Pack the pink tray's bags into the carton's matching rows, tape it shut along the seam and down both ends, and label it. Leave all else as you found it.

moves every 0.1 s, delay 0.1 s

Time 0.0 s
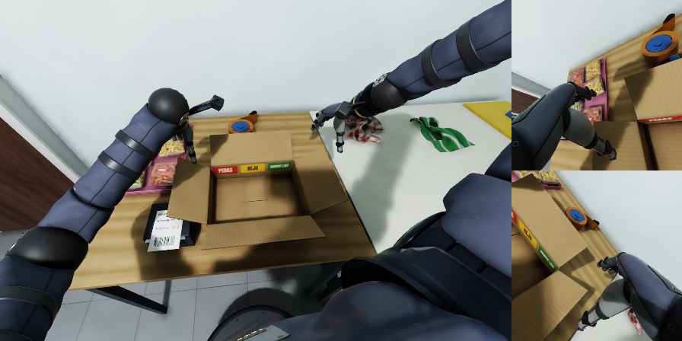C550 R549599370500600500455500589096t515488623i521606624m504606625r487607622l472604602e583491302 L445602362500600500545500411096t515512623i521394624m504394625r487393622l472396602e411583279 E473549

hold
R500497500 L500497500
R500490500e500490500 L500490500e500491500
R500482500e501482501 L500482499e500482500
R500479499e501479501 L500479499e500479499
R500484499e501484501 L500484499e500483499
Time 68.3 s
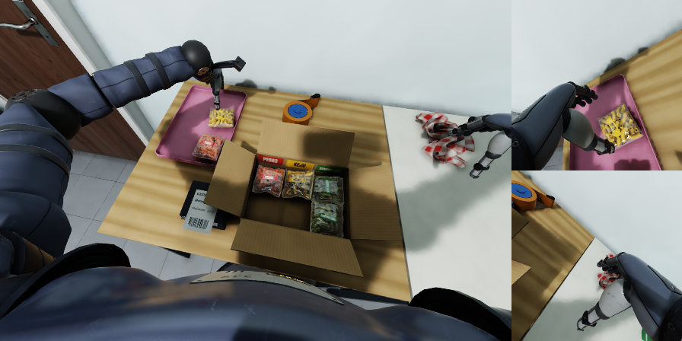C560 R618596319500600500512500599096t515488623i521606624m504606625r487607622l472604602e608488244 L463618393500600500500500400087t515504624i521403625m504403626r487402622l472402606e401565316 E507560

L500510500500499500500t500504500i500496500m500495500r500495500l500496498
L500521500500498500500t500507499i500495500m500493500r500493500l500495497
L500532500i500495499
L499537500500498500500l500498499
L499536500e505513498
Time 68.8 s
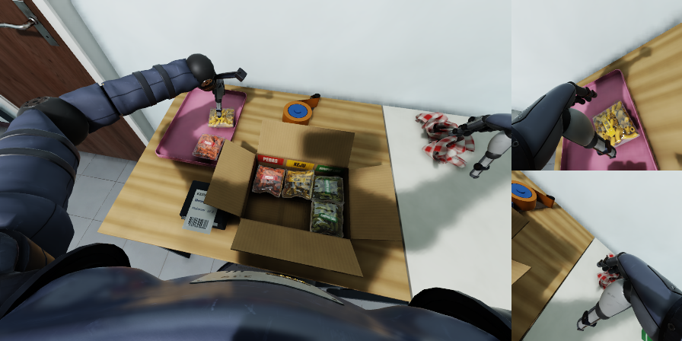C560 R618596319500600500512500599096t515488623i521606624m504606625r487607622l472604602e608488244 L463628393500600500502500400096t515510624i521398625m504396626r487396622l472397603e402569316 E507560

L500531500
L500525500
L499520499
L500511499
hold
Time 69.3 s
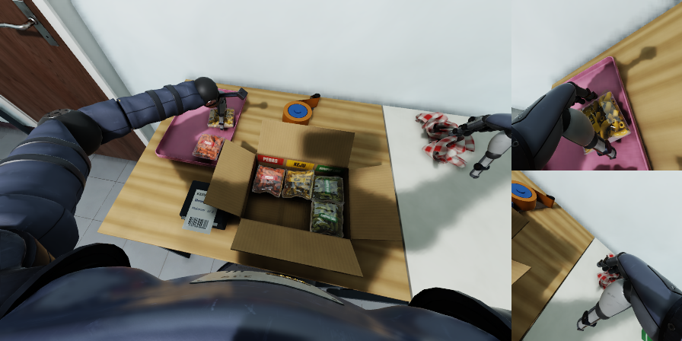C560 R618596319500600500512500599096t515488623i521606624m504606625r487607622l472604602e608488244 L463642393500600500503500400096t515511623i521400626m504396626r487395622l472397603e405575315 E507560

L500500500
hold
Lt500493501i500499499m500503500r500504500l500502501
Lt500486501i500507499m500511500r500512500l500507504
Lt500487501m500511500r500512500
Lt500491500i500507499m500511500r500510500l500506503
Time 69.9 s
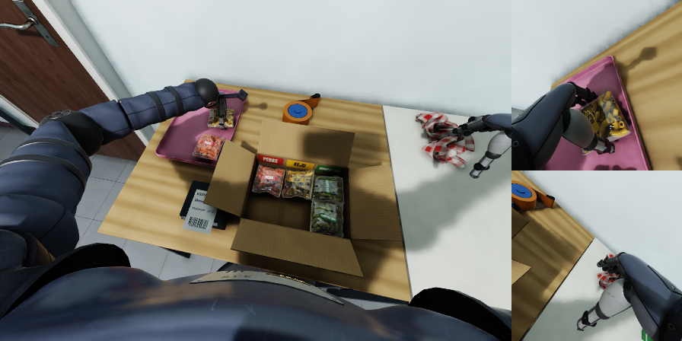C560 R618596319500600500512500599096t515488623i521606624m504606625r487607622l472604602e608488244 L463642393500600500503500400082t515501625i521405627m504403626r487404622l472401605e405576315 E507560

Lt500496500i500502500m500505500r500505500l501507503
Lt500499500m500500499r500504500l500503501
Lt500496500i500503500m500500499r500505500l500506502
Lt500492500i500505500m500501500
L500498500
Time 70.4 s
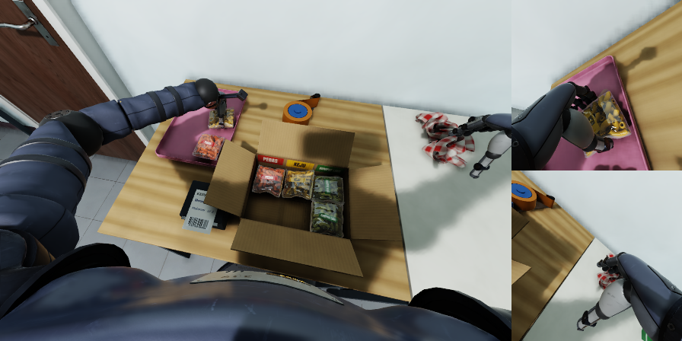C560 R618596319500600500512500599096t515488623i521606624m504606625r487607622l472604602e608488244 L463642393500600500503500400073t516497625i521409626m504409625r487412622l473412610e405576315 E507560

L500489500t500493500i500504500m500503500r500503500l500500499
L500477500t500494500i500504500m500503500r500503500l500500499
L500464500t499494500i500504500m500503500r500504500l500500499
L500455500t499496500m500503500r500504500l499500499e492479503
L501448499l499499498e493476504
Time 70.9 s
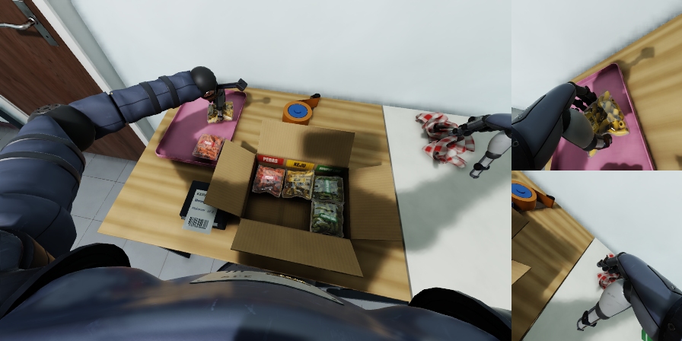C560 R618596319500600500512500599096t515488623i521606624m504606625r487607622l472604602e608488244 L463631393500600500503500400064t516491625i521414626m504412625r487415622l474418611e403573315 E507560

L502446496500501500500t499498500r500503500l499499498e492474503
L506447490499502500500
L511452482499504500500t500499500i500501500
L520468470500505500500t500499500
L526485459500504500500
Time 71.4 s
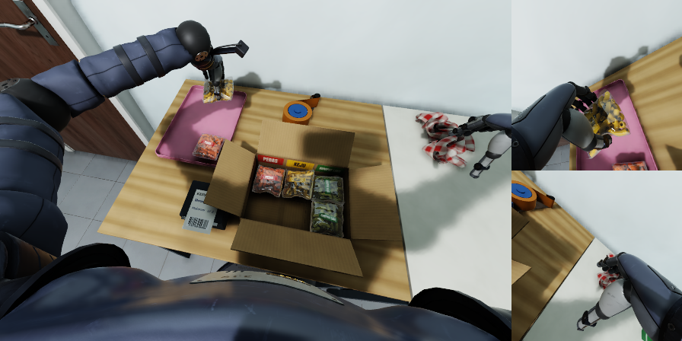C560 R618596319500600500512500599096t515488623i521606624m504606625r487607622l472604602e608488244 L466604388500600500499500400064t515492625i521414626m504413625r487417622l473417609e400560316 E507560

L530497454499504500500
L531500453499505500500e506501503
L532501453500505500500e507501504
L531500453500505500500t500499500
L531500452499505500500
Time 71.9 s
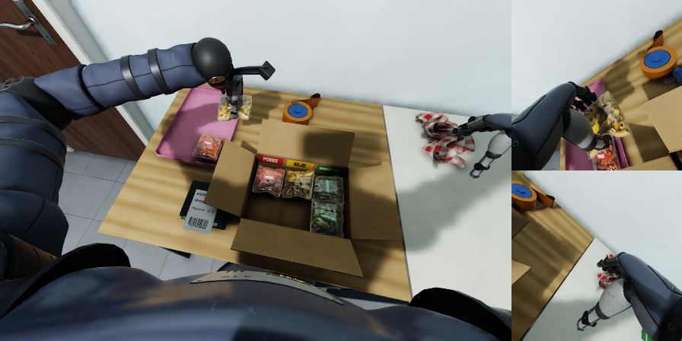C560 R618596319500600500512500599096t515488623i521606624m504606625r487607622l472604602e608488244 L482602363500600501491501400064t516493625i521414626m504413625r487417622l473417609e401560317 E507560

L530500453499504500500
L530503453499504500500
L531505453500504500500e528506510
L531509454500504500500e531506510
L530513454499503500500
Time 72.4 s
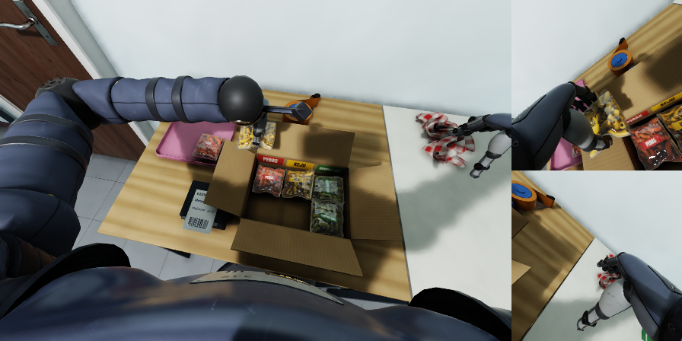C560 R618596319500600500512500599096t515488623i521606624m504606625r487607622l472604602e608488244 L499604338500600501483501401065t516493624i521414626m504413625r487417622l473417609e412564321 E507560

L529516455499503500500
L529518455499503500500
L529518456500503500500e545515501
L529518455e548504502
L528517457500502500500e548504499
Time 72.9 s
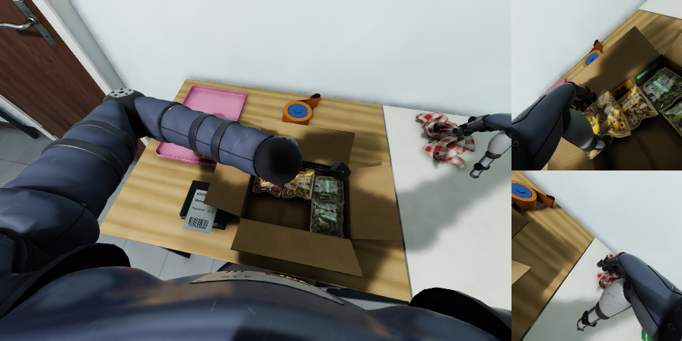C560 R618596319500600500512500599096t515488623i521606624m504606625r487607622l472604602e608488244 L514613314500600500478500402065t516493624i521414626m504413625r487417622l473417609e433571324 E507560

L525516460499503500500e544509494
L519513469e535505494
L513509479e527495497
L507504490e515493499
L502501496500501500500
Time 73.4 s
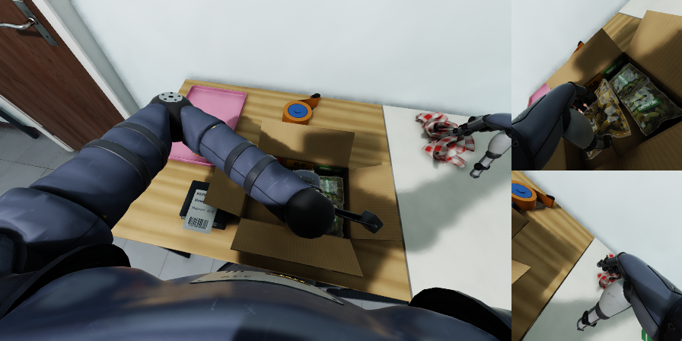C560 R618596319500600500512500599096t515488623i521606624m504606625r487607622l472604602e607488244 L525620297500600500475500403065t516493624i521414626m504413625r487418622l473417609e454572323 E507560

hold
hold
hold
hold
hold
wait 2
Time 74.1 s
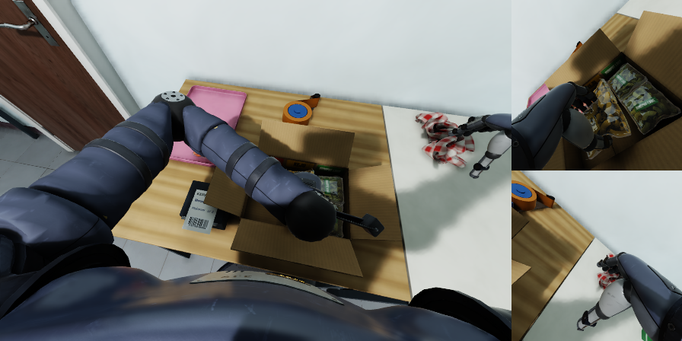C560 R618596319500600500512500599096t515488623i521606624m504606625r487607622l472604602e608488244 L525620297500600500474500403065t516493624i521414626m504413625r487418622l473417609e455572322 E507560

hold
hold
hold
hold
hold
hold
hold
L500500500
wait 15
L500501500
L500509500
L499519500
L499528500
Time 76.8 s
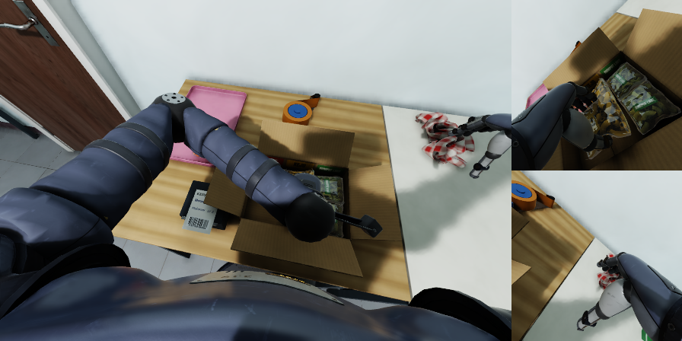C560 R618596319500600500512500599096t515488623i521606624m504606625r487607622l472604602e608488244 L525623297500600500474500403065t516493624i521414626m504413625r487418622l473417609e455573322 E507560

L500532500
L500529499e500511496
L500525499e500508497
L500520500
L499517500
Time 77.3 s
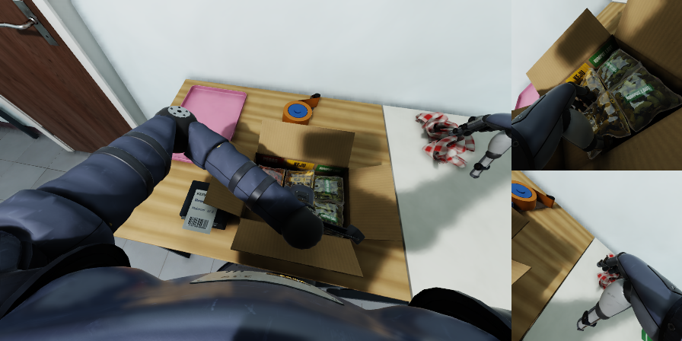C560 R618596319500600500512500599096t515488623i521606624m504606625r487607622l472604602e607488244 L525638297500600500474500403065t516493624i521414626m504413625r487418622l473417609e454579320 E507560

L500510500
hold
L500500500
hold
hold
hold
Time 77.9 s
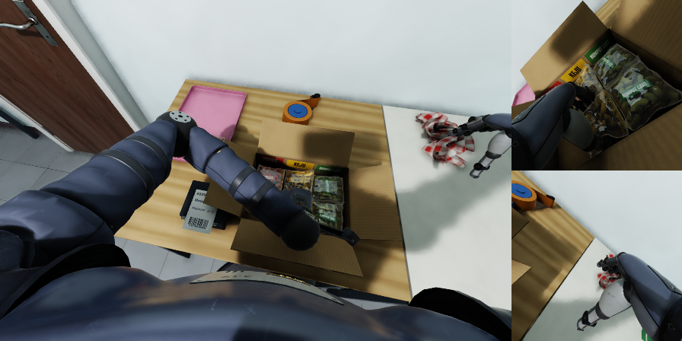C560 R618596319500600500512500599096t515488623i521606624m504606625r487607622l472604602e608488244 L525641297500600500474500403065t516493624i521414626m504414625r487418622l473417609e453581319 E507560

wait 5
L500500502t499499500i500499500m500499500r501500500l500499500
L501499504t499504500i500495500m500495500r500494500l500494499
L501491503t499508500i500490500m500491500r500487500l500487498
L500481502t500509500i500490500m500490500r500487500l500490498
L500470501t500507500e503485505
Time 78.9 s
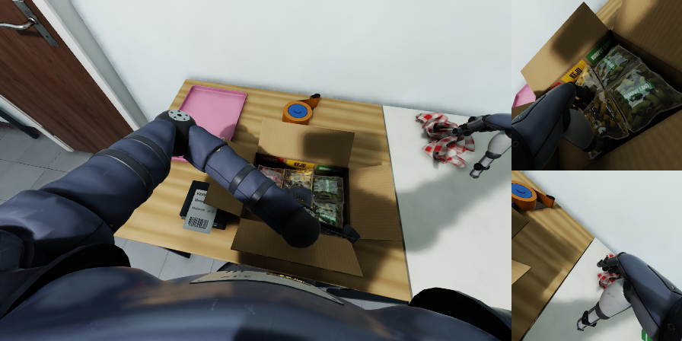C560 R618596319500600500512500599096t515488623i521606624m504606625r487607622l472604602e608488244 L525639298500600500475500403074t515498625i521409626m504409625r487411622l473410608e453580320 E507560

L499463502t500503500l500497499e502481507
L492459506l500497499e494479508
L484460513e481478510
L473469522e465478510
L464480530e451480507
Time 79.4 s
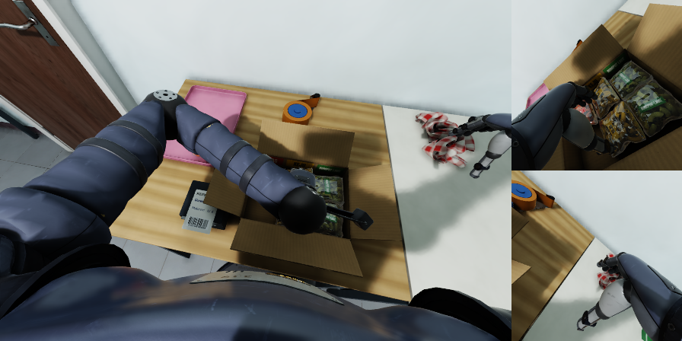C560 R618596319500600500512500599096t515488623i521606624m504606625r487607622l472604602e607488244 L522621301500600500475500403087t515504624i521403626m504402625r487403622l472402606e449571324 E507560

L460485533e443481503
L460485534500499500500e441480499
L460485533
L460485533
L460487534
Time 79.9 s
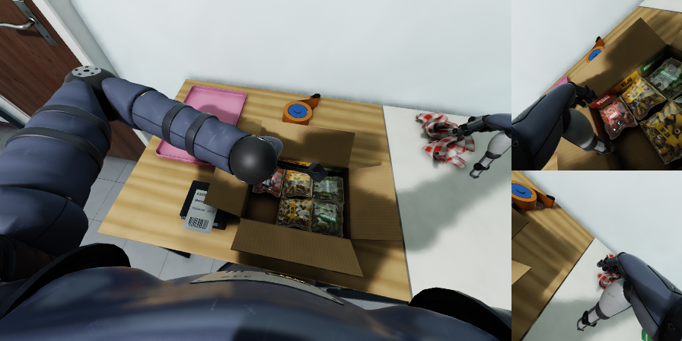C560 R618596319500600500512500599096t515488623i521606624m504606625r487607622l472604602e608488244 L502611318500600500475500403087t515504624i521403626m504402625r487403622l472402606e421560324 E507560

L460489534
L459492534e450486476
L459494534e455486474
L459496534
L459499535
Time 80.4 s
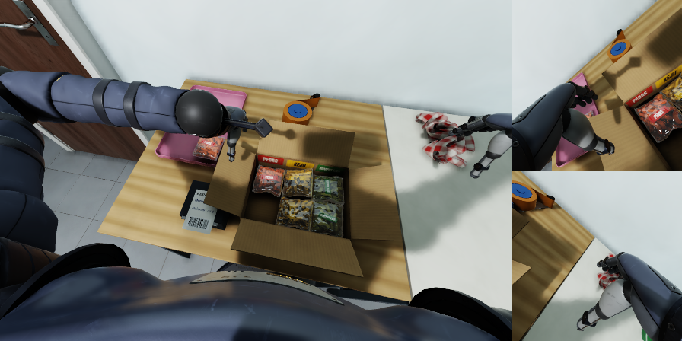C560 R618596319500600500512500599096t515488623i521606624m504606625r487607622l472604602e608488244 L481606336500600500475500403087t515504624i521403626m504402625r487403622l472402606e393553313 E507560

L459502535
L460506534
L465516529
L472525523
L482526515
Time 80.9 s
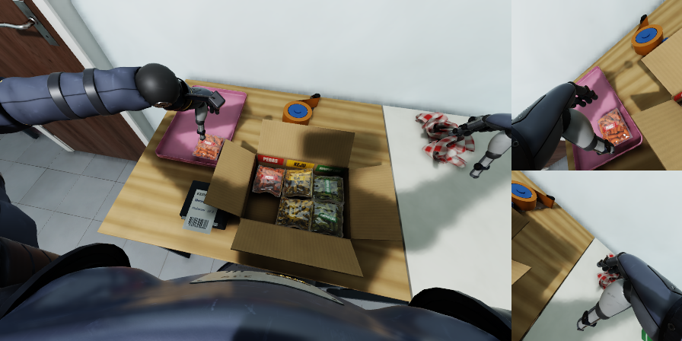C560 R618596319500600500512500599096t515488623i521606624m504606625r487607622l472604602e608488244 L460609354500600500475500403087t515504624i521403626m504402625r487403622l472402606e378553300 E507560

L491521508e499504498
L497512502
hold
hold
L500500500
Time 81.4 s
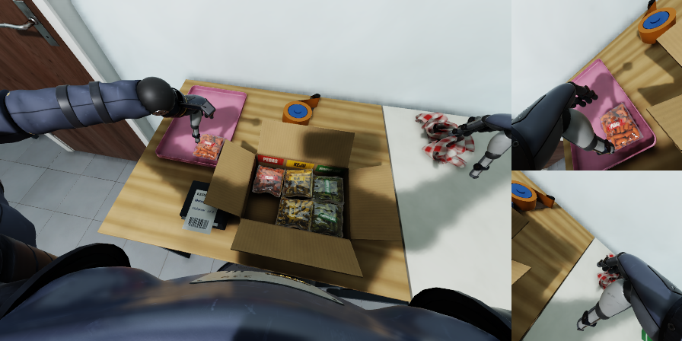C560 R618596319500600500512500599096t515488623i521606624m504606625r487607622l472604602e608488244 L454618358500600500475500403087t515504624i521403626m504402625r487403622l472402606e377555298 E507560

L500502500t500504500i500495500m500495500r500494500l500496498
L501510500t500506499i500494499m500493500r500492500l500495497
L501520500i500495499
L501531501
L501537501
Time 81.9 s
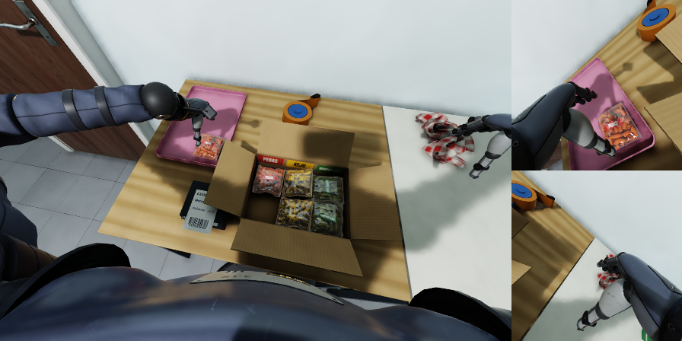C560 R618596319500600500512500599096t515488623i521606624m504606625r487607622l472604602e608488244 L455622358500600500475500403096t514509624i521399626m504396625r487395622l473400604e377557299 E507560

L501536501
L500531500
L500525500e505509503
L500520500
L500511500
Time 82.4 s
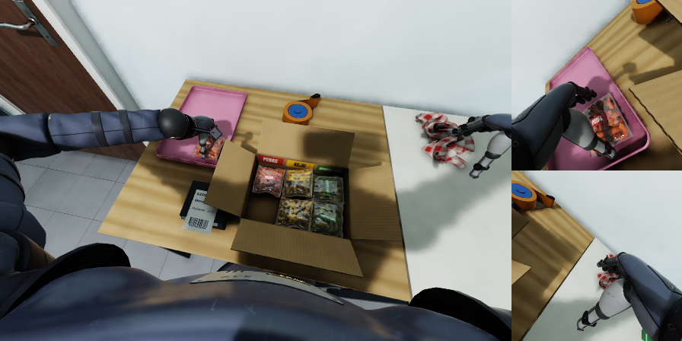C560 R618596319500600500512500599096t515488623i521606624m504606625r487607622l472604602e608488244 L455639358500600500475500403096t515510623i521396625m504396625r487395622l473400605e380564300 E507560

hold
hold
hold
hold
Lt500493501i500504501m500505500r500503500l499505502
Lt500485501i500512501m500512500r500511500
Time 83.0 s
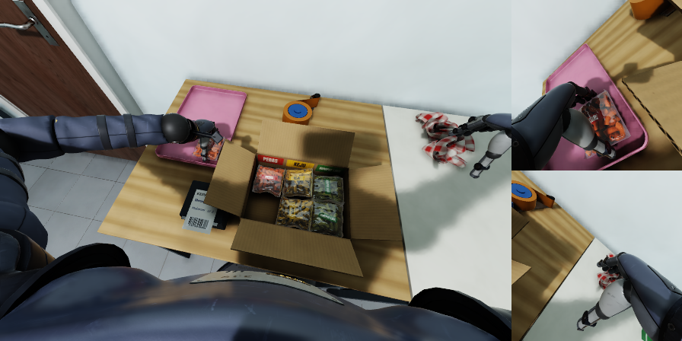C560 R618596319500600500512500599096t515488623i521606624m504606625r487607622l472604602e608488244 L455642358500600500475500403096t515510623i521396625m504396625r487395622l473400605e381565300 E507560

Li500512500m500513500l499506503
Lt500496500i500510499m500510500r500510499l499503501
Lt500496500i500503500r500504500
Lm500501500r500507500l500502501
Lt500490500i500502500
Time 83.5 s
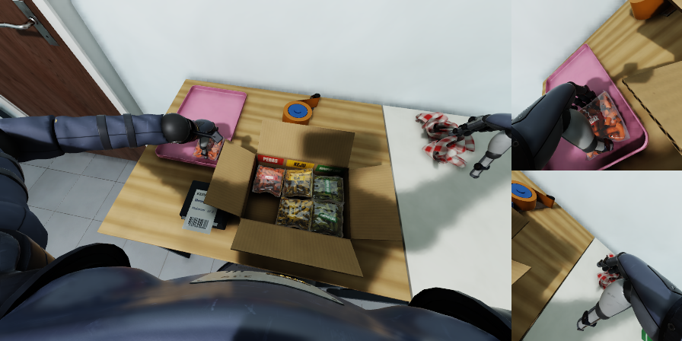C560 R618596319500600500512500599096t515488623i521606624m504606625r487607622l472604602e608488244 L455642358500600500475500403075t515500624i521409625m504410625r488408622l472410609e381565300 E507560

Lt500490500i500504500m500501500
L500498500r500503500l500502500
L500490500t500492500i500504500m500503500r500504500l500503500
L500478500t500494500i500504500m500503500r500504500l500503500
L500466500t500496500m500503500r500504500l500502500
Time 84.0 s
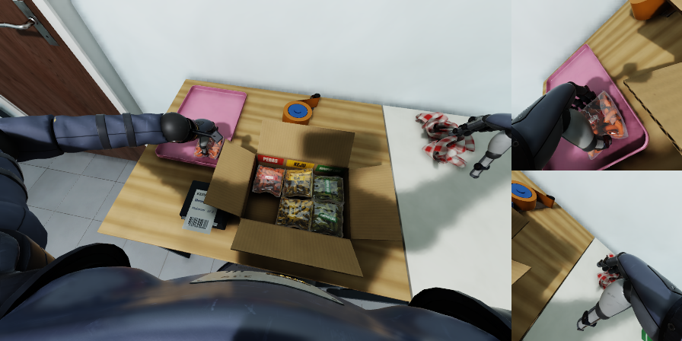C560 R618596319500600500512500599096t515488623i521606624m504606625r487607622l472604602e608488243 L455640358500600500475500403066t515492624i521411625m504410625r487413622l472413609e380565300 E507560

L500458500r500504500l500502500
L501451499t500498500m500502500l500502500e494478498
L503448497r500503500e495475499
L506447493t500498500
L511452487t500498500
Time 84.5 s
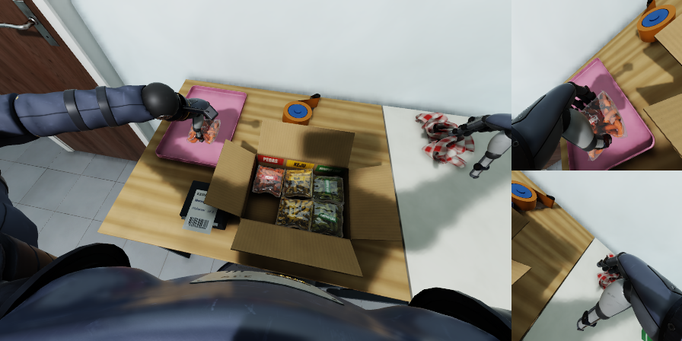C560 R618596319500600500512500599096t515488623i521606624m504606625r487607622l472604602e608488244 L455618358500600500475500403064t515491624i521413625m504413625r487417622l472416609e377555299 E507560

L520466476
L529483465t499498500
L534496460i500501500
L535504459t499498500e523504522
L535511460e528505525
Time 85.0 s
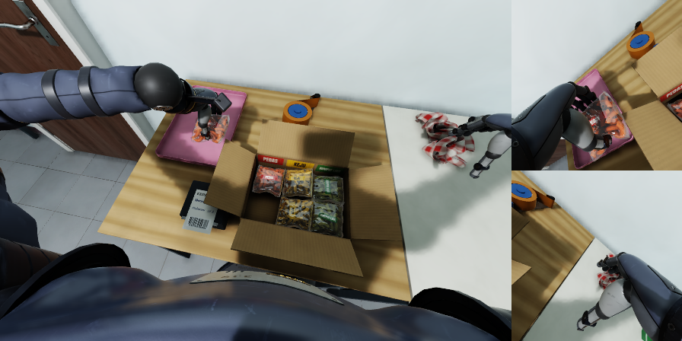C560 R618596319500600500512500599096t515488623i521606624m504606625r487607622l472604602e608488244 L467603344500600500475500403064t515492624i521413625m504413625r487417622l472416609e381551303 E507560

L534515460t500498500
L533517460
L533518460
L533518461
L533517461
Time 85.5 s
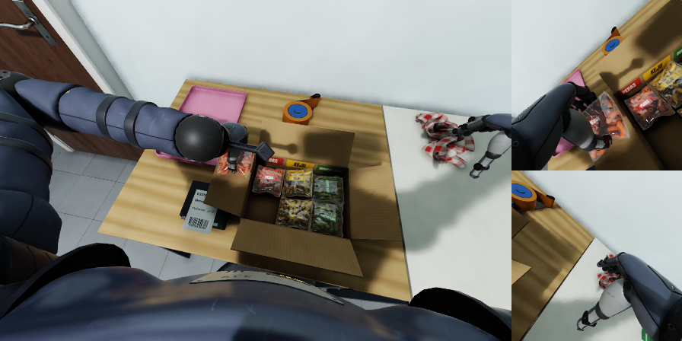C560 R618596319500600500512500599096t515488623i521606624m504606625r487607622l472604602e608488244 L485611323500600500476500403065t516492624i521413625m504413625r487417622l472416609e400558317 E507560

L532517462e555522516
L529516465
L523512473500501500500
L515508481
L507504490
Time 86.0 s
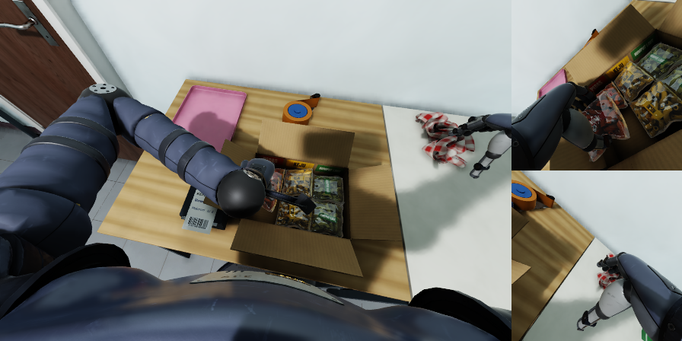C560 R618596319500600500512500599096t515488623i521606624m504606625r487607622l472604602e607488244 L500619304500600500475500403065t516493624i521413625m504413625r487418622l472416609e426569324 E507560

hold
hold
hold
hold
hold
hold
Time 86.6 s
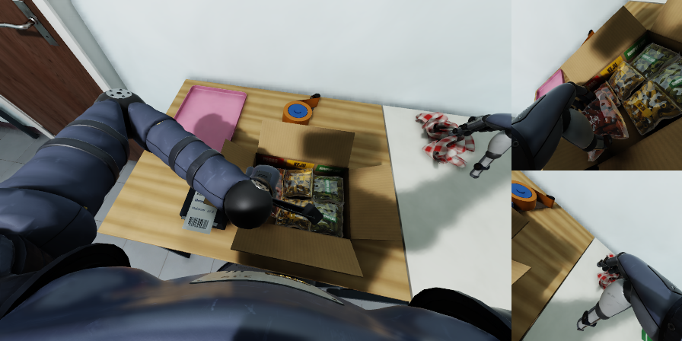C560 R618596319500600500512500599096t515488623i521606624m504606625r487607622l472604602e608488244 L502620302500600500475500403065t516493624i521413625m504413625r487418622l472416609e430571324 E507560

hold
hold
hold
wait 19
L500510500
L500520500
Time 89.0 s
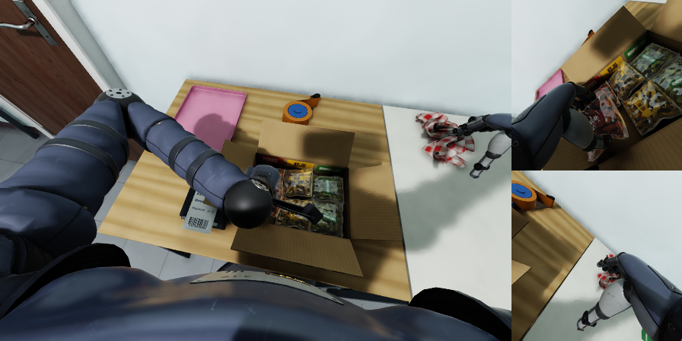C560 R618596319500600500512500599096t515488623i521606624m504606625r487607622l472604602e608488244 L502620302500600500475500403065t516493624i521413625m504413625r487418622l472416609e430571324 E507560

L500528500e498512496
L500531500e499512495
L500529500e499512495
L500525500e498511495
L500521500e499510495
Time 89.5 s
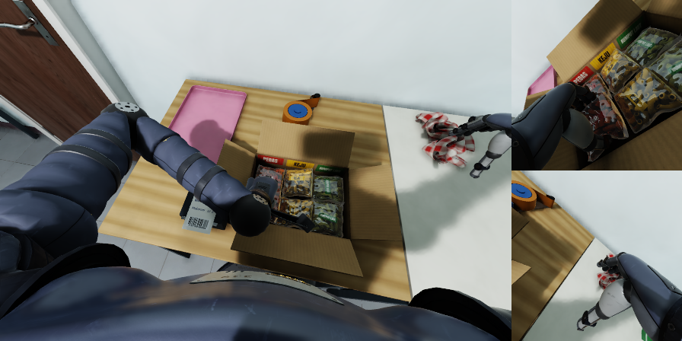C560 R618596319500600500512500599096t515488623i521606624m504606625r487607622l472604602e607488244 L503635302500600500474500403065t516492624i521413625m504413625r487418622l472416609e429577321 E507560

L499517500e499508496
L499510500
hold
hold
hold
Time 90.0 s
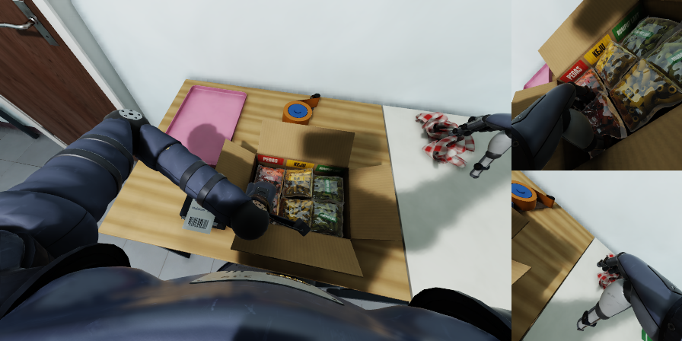C560 R618596319500600500512500599096t515488623i521606624m504606625r487607622l472604602e608488244 L502641302500600500475500403064t516493624i521413625m504414625r487418622l472416609e428581320 E507560

hold
hold
hold
hold
hold
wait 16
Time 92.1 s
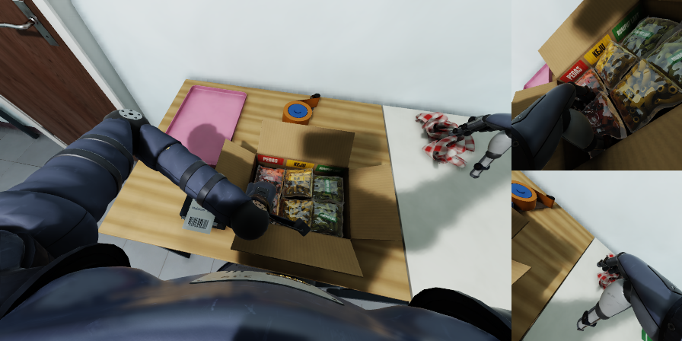C560 R618596319500600500512500599096t515488623i521606624m504606625r487607622l472604602e608488244 L502641302500600500475500403064t516493624i521413625m504414625r487418622l472416609e428581320 E507560

hold
hold
hold
hold
hold
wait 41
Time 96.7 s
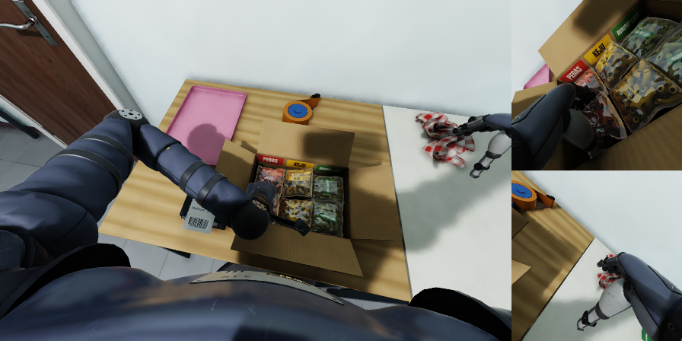C560 R618596319500600500512500599096t515488623i521606624m504606625r487607622l472604602e608488244 L502641302500600500475500403064t516493624i521413625m504414625r487418622l472416609e428581320 E507560

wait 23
L501500502
L501498504t499501500i500498500m500498500r500498500l500497500
L501490504t499506500i500494500m500493500r500491500l500492499
L500480502t500510500i500490500m500490500r500486500l500490498
L500469500t500509500m500491500r500488499l500490497e503485506
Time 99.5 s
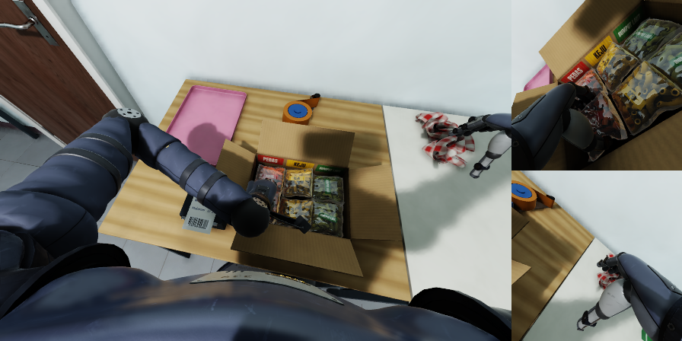C560 R618596319500600500512500599096t515488623i521606624m504606625r487607622l472604602e608488244 L503639303500600500475500403070t515495624i521411625m504411625r487414622l472412609e428580320 E507560

L498461501e502480507
L492459508e490474507
L483461517500501500500r500499500
L472470527500502500500t500499500l500498499
L464479533500503500500
